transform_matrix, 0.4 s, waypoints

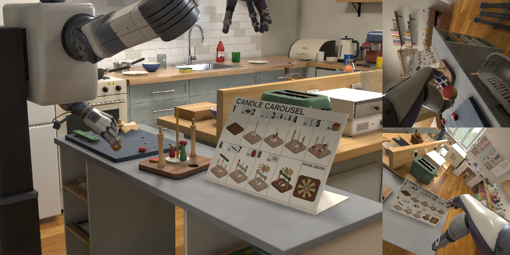R 409 -394 506, 0 0 -100, 100 0 0, 96, tips 15 -12 123, 21 106 124, 4 106 125, -13 107 122, -28 104 102. L 320 174 86, 64 2 -77, -2 100 0, 31, tips 16 -23 124, 23 -70 125, 6 -69 125, -10 -41 57, -22 -42 51. Base. Camera -543 -1424 563, 59 78 -23, 80 -60 0
right matrix: 0.000 1.000 0.000 0.409 1.000 0.000 -0.001 -0.394 -0.001 0.000 -1.000 0.506; gripper: 0.096; thumb: 0.015 -0.012 0.123; index: 0.021 0.106 0.124; middle: 0.004 0.106 0.125; ring: -0.013 0.107 0.122; little: -0.028 0.104 0.102
left matrix: -0.766 -0.020 0.643 0.320 -0.013 1.000 0.016 0.174 -0.643 0.004 -0.766 0.086; gripper: 0.031; thumb: 0.016 -0.023 0.124; index: 0.023 -0.070 0.125; middle: 0.006 -0.069 0.125; ring: -0.010 -0.041 0.057; little: -0.022 -0.042 0.051
base: 0.000 0.000 0.000

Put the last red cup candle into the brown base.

right matrix: 0.000 1.000 0.000 0.409 1.000 0.000 0.000 -0.395 0.000 0.000 -1.000 0.506
left matrix: -0.832 0.159 0.531 0.338 0.131 0.987 -0.091 0.100 -0.539 -0.007 -0.842 0.157; gripper: 0.016; thumb: 0.016 -0.036 0.121; index: 0.023 -0.064 0.124; middle: 0.006 -0.062 0.123; ring: -0.010 -0.044 0.056; little: -0.021 -0.042 0.051
